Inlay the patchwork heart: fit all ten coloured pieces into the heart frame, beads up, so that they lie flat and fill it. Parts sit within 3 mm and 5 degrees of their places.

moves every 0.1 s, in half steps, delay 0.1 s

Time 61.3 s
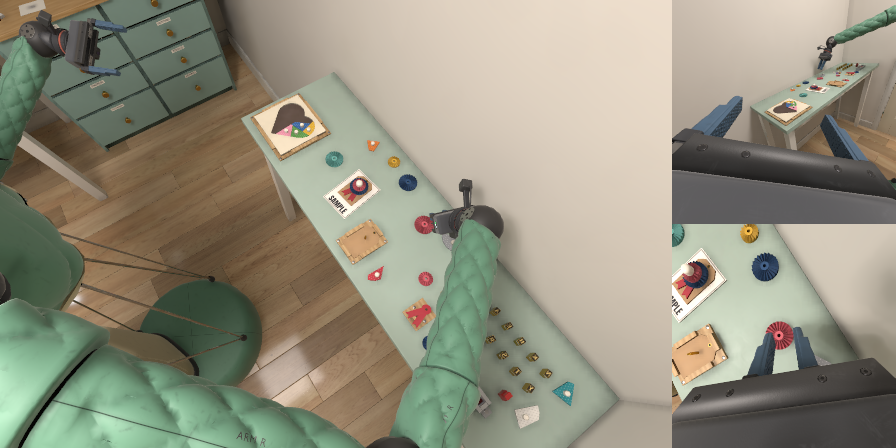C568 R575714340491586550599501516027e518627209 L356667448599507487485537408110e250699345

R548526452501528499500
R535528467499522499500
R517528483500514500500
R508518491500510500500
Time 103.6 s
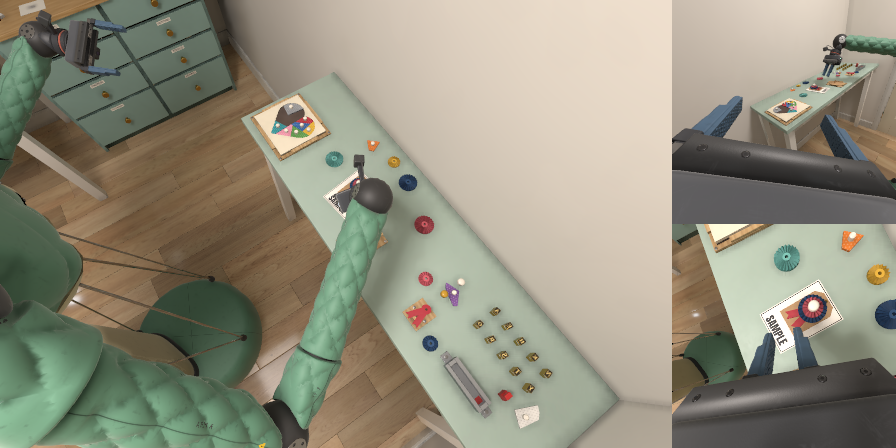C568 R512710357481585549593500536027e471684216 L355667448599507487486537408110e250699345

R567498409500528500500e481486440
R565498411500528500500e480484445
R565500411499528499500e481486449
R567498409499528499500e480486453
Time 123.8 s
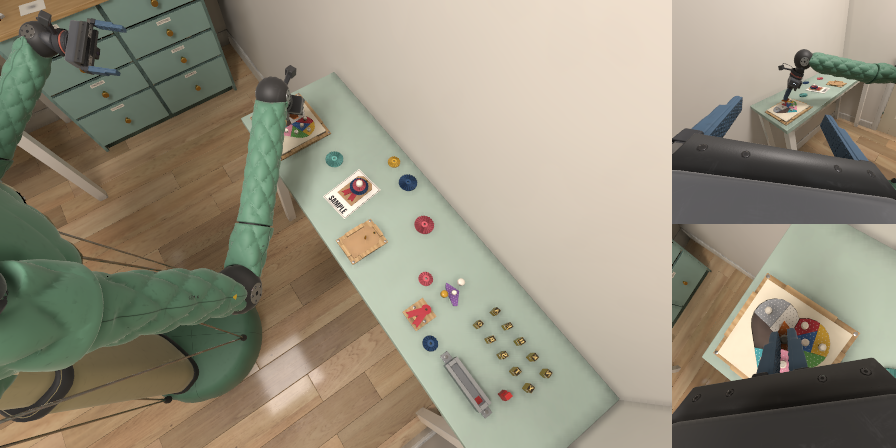C568 R463718440508586551599499486011e440701290 L355667448599507487486537408110e250699345

R465524506501484501500
R483524501500490500500
R494520500500494500500
R499512499
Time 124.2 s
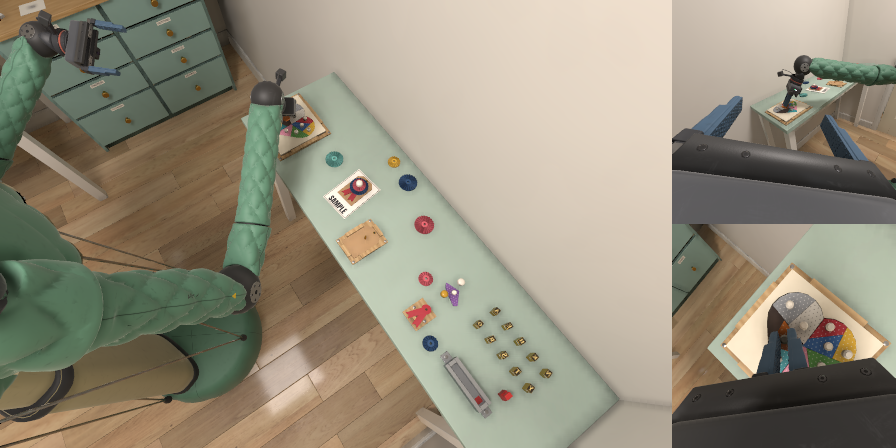C568 R458723441503586552600499495011e440701290 L355667448599507487486537408110e250699345

R500504497
R500500497
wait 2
R500500497
R500504497
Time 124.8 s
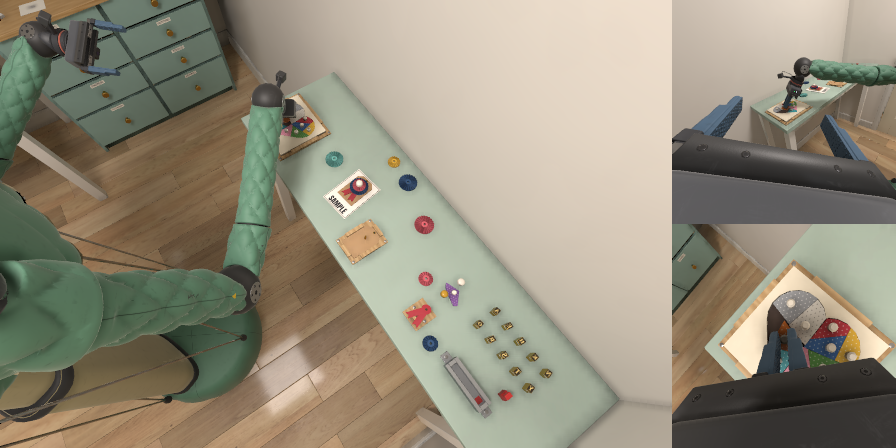C568 R458724441503586552600500495011e440702290 L355667448599507487486537408110e250699345

R500508497
R500508497
R500508497
R500506497
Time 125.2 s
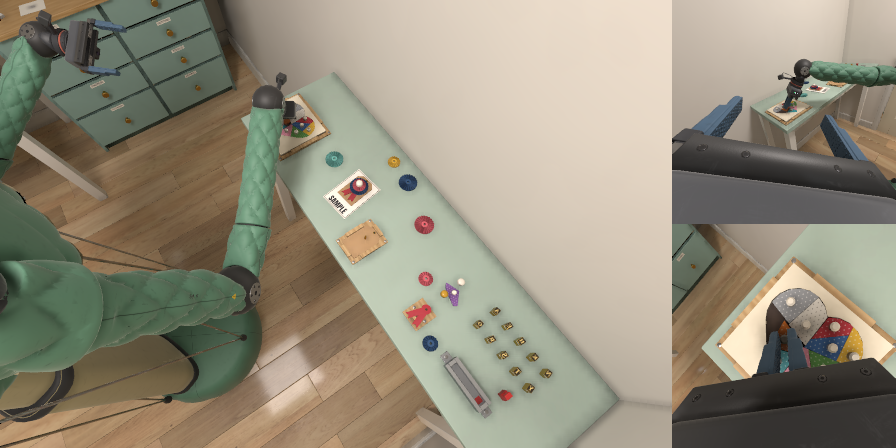C568 R458726441503586552600500495011e440702289 L355667448599507487486537408110e250699345

R501504496
R505502494
R508500491
R507498493
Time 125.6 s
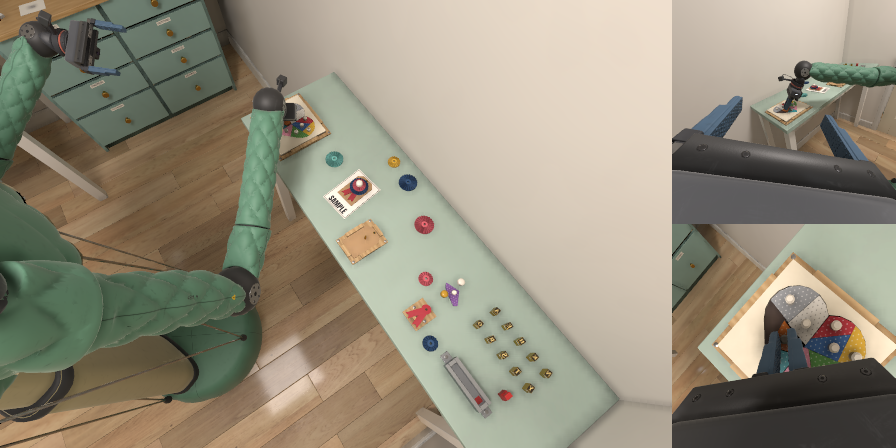C568 R458728441503586552600499495011e440702289 L355667448599507487486537408110e250699345

R502498494501500501510
R500498497501500501508
hold
hold
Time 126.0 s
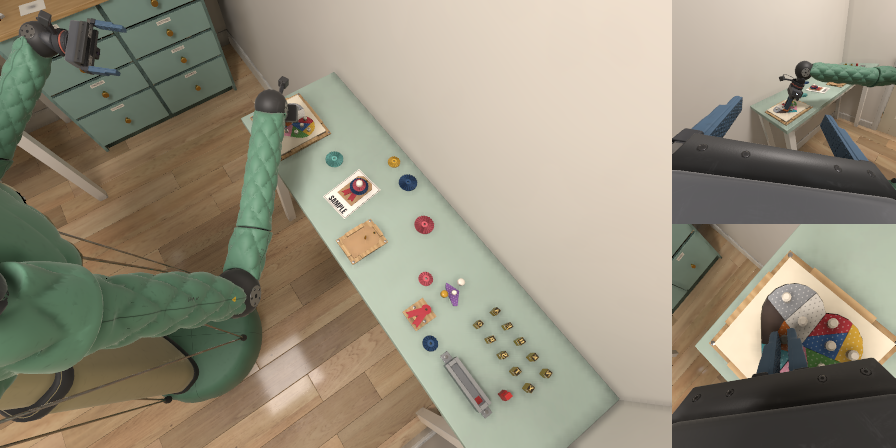C568 R459728440502585552600500495013e440702288 L355667448599507487486537408110e250699345

hold
hold
R503476497
R505454494500502500500
R518438476500508500500
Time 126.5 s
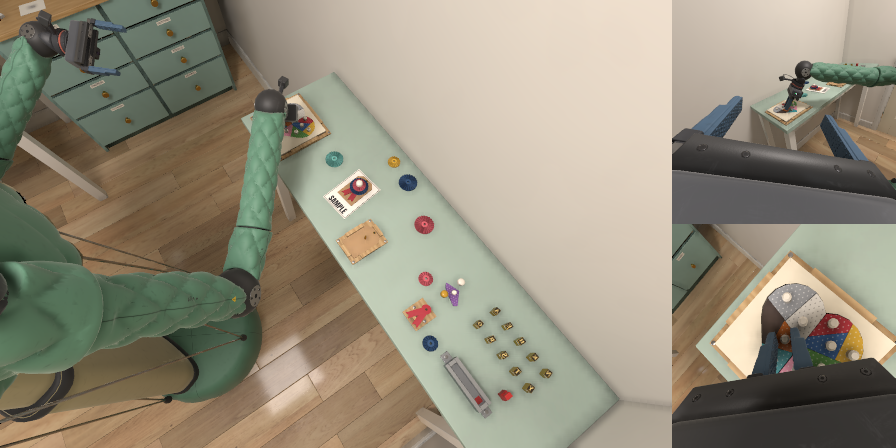C568 R459727440502585552600500495019e440702288 L355667448599507487486537408110e250699345

R534434458500514500500
R554446436499518501500
R567464421499518501507
R573482412500518500500
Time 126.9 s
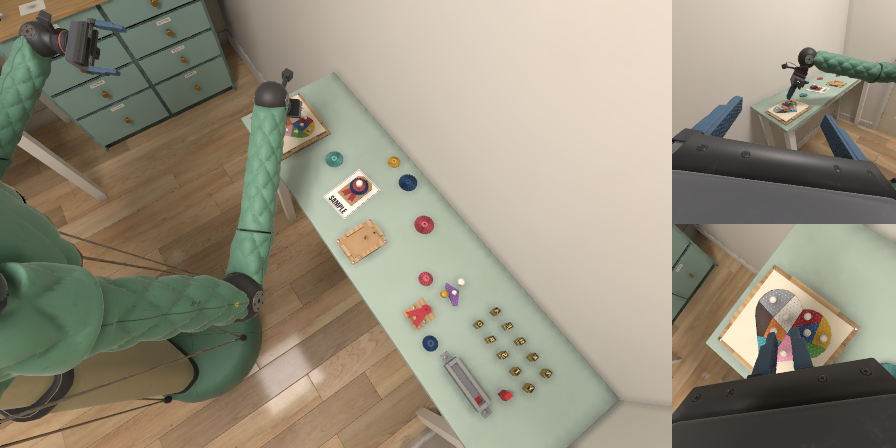C568 R468714430508586551599501485019e444702281 L355667448599507487486537408110e250699345

R576492407500520500500
R574498410499518499500
R575498412499518499500
R577500410500520500500
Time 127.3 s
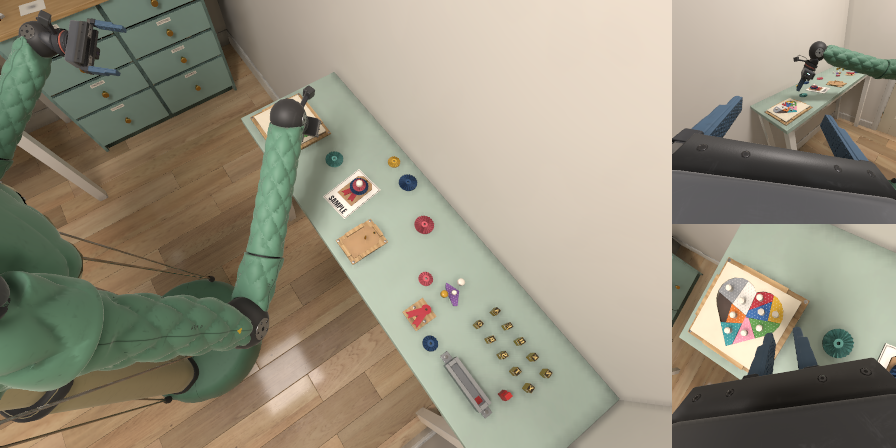C568 R481712414514586550596500473026e446703269 L355667448599507487486537408110e250699345

R574498413500520500500e502500443
R575500409500520500500
R575498409500520500500
R575498409500520500500
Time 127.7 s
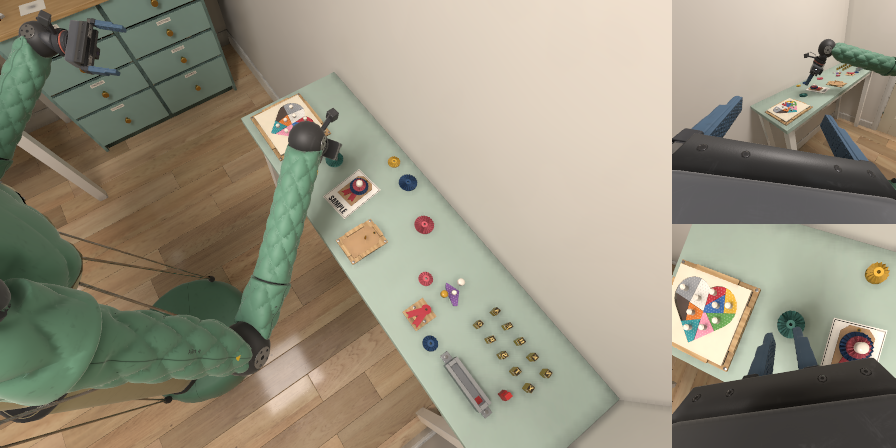C568 R497712396520586547591500460026e448703255 L355667448599507487486537408110e250699345

R575498409499518499500
R575498409499518499500
R574498410500520500500
R574498410500520500500
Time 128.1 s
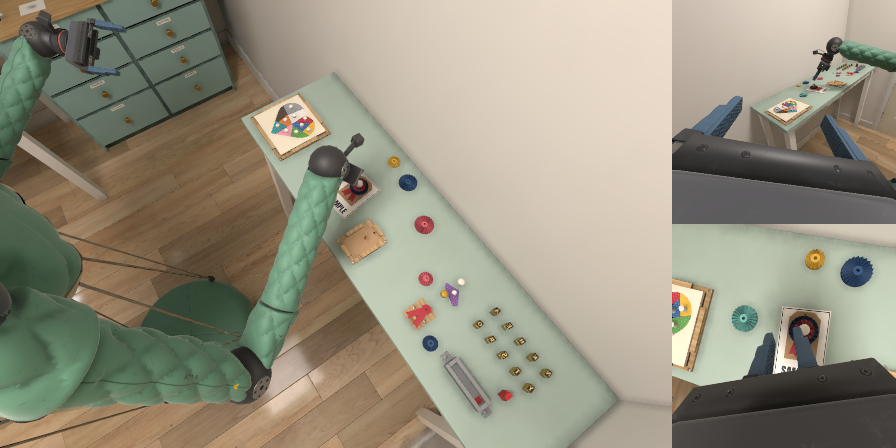C568 R515712374528586543584500446026e450701239 L355667448599507487486537408110e250699345

R573498412500520500500
R576500407500520500500
R575498409500520500500e505492461
R573498412499518499500e504492466
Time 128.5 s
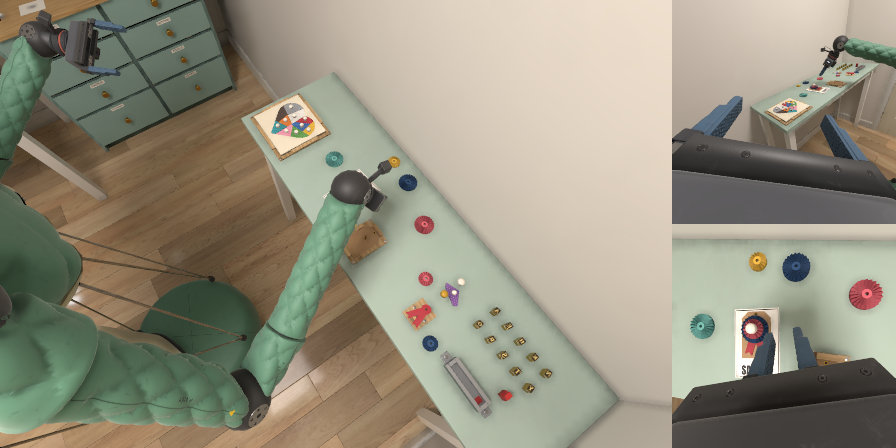C568 R529713358533586540577501436026e451699231 L355667448599507487486537408110e250699345

R574498410499518499500
R574498408500520500500
R574498408500520500500
R572498409499520499500
